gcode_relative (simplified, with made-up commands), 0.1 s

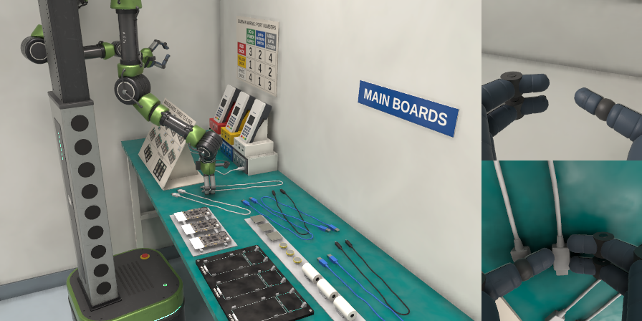R 281 -355 800, 0 0 -100, -33 -94 0, 12, tips 0 -15 129, 12 13 131, -12 13 131. L 392 235 1263, 98 4 19, 19 1 -98, 23, tips 0 20 130, 12 -20 130, -12 -19 130. Base. Camera -414 -1726 1557, 49 79 -38, 85 -52 0

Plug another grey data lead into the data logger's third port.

T1 G91 G1 X0.0 Y0.0 Z2.5 A0.0 B0.0 C0.0 S0.0
T1 M100 (thumb) 0.0 -0.9 1.2
T2 G91 G1 X0.0 Y0.0 Z0.0 A0.0 B0.0 C0.0 S22.5
